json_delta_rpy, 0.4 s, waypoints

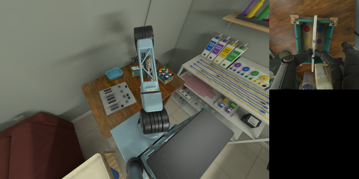R 771 -428 116, 4 -1 -100, 94 -34 4, 0, tips 0 -14 173, 30 96 176, 0 8 175, -30 95 176. Camera -1 163 948, 47 -32 -82, -56 -83 0

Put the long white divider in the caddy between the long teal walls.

{"arm": {"position": {"x": 0.0, "y": 0.0, "z": -8.0}, "rotation": {"roll": -0.4, "pitch": 0.2, "yaw": 0.0}, "thumb": {"thumb_x": 0.0, "thumb_y": 29.9, "thumb_z": -17.7}, "index": {"index_x": 0.0, "index_y": 0.4, "index_z": -0.6}, "middle": {"middle_x": 0.0, "middle_y": -43.4, "middle_z": -31.0}, "ring": {"ring_x": 0.0, "ring_y": -0.1, "ring_z": 0.1}}}
